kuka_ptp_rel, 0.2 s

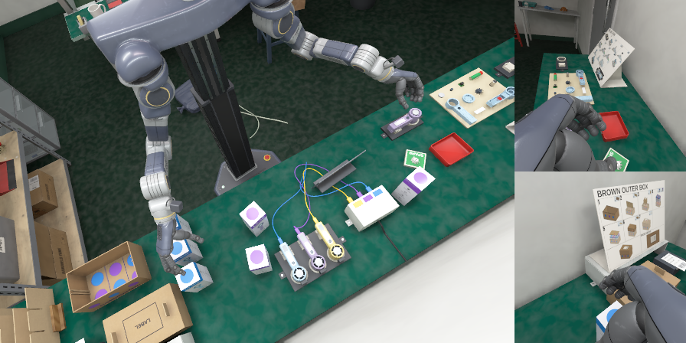R joints 95 22 -72 116 13 -71 61, 469 -397 297, 52 25 -82, 47 -88 3, 88, tips 15 -5 124, 21 98 125, 4 98 125, -12 98 122, -28 98 105. L joints 99 38 -81 108 7 -65 98, 474 499 307, 71 -6 -70, -8 -100 0, 37, tips 15 -20 124, 21 -73 125, 4 -73 125, -13 -73 122, -28 -76 109. Torso joints 746. Base. Camera 739 -220 1111, -42 16 -90, 56 82 -12

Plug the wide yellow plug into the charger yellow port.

R: PTP_REL {A1 -3.67, A2 -2.70, A3 9.05, A4 0.00, A5 -3.43, A6 -1.47, A7 1.90}
R: GRIP(87.6)
L: PTP_REL {A1 0.00, A2 0.01, A3 0.00, A4 0.05, A5 0.00, A6 -0.04, A7 0.01}
L: GRIP(37.8)
